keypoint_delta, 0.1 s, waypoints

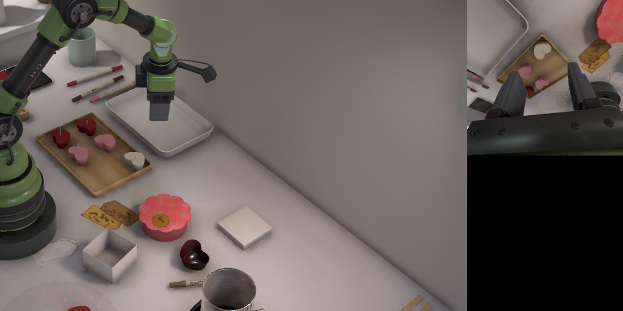R -79 962 1241, -3 100 3, 16 3 -99, 56. Camera 1157, 5 66 75, 100 -8 0

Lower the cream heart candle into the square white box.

R487533503516499504477500503
